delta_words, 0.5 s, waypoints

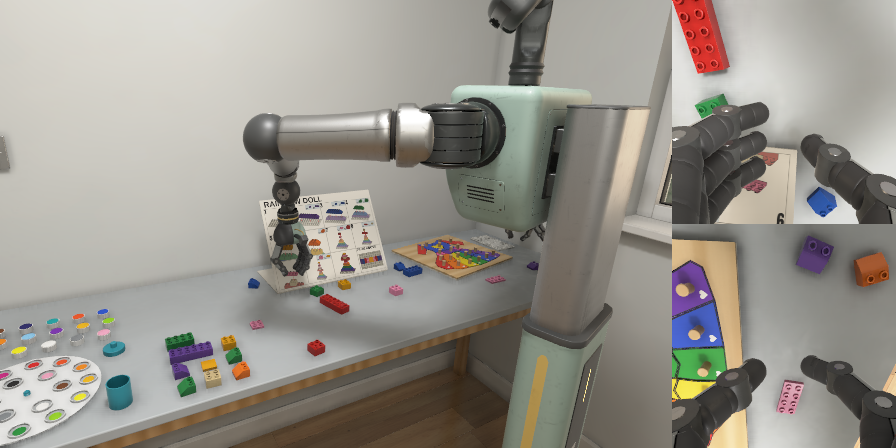R 660 475 1436, 4 100 -5, 69 -6 -72, 24, tips 0 -22 144, 23 101 131, 0 20 147, -23 102 129. L -115 497 1139, 6 100 3, -87 7 -49, 24, tips 0 22 145, 23 -20 146, 0 -20 147, -23 -20 147. Base. Camera 608, 1 30 95, 100 -3 0

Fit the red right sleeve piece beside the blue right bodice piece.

R right 7 up 2 near 11 tipaway 0 open 1t500499500i500502498m500500500r500500500 L left 1 down 1 away 1 open 1t500500500i500500500m500500500r500501500 B500500500
